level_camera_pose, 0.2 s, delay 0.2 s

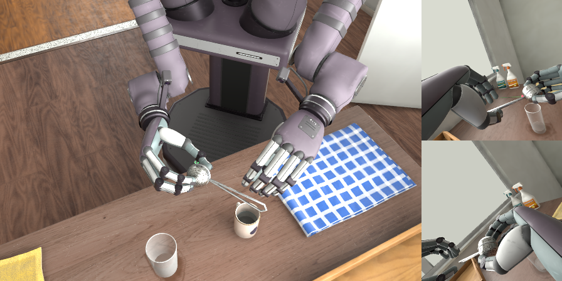R -27 578 384, 78 15 -61, -58 -19 -79, 37, tips 16 13 140, 21 65 141, 4 66 141, -12 59 136, -27 61 121. L 76 562 364, -55 75 -37, 29 59 75, 21, tips 15 -24 140, 21 -62 141, 4 -60 141, -12 -62 136, -27 -64 121. Camera 807, 0 78 63, 100 0 0
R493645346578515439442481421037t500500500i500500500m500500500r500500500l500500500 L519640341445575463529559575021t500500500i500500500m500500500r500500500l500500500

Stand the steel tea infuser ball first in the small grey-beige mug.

R493645346578515439442480421023t501514498i499493498m500494498 L514646338446575463531559575005t500492499i500512499m500510499r500508500l500508500
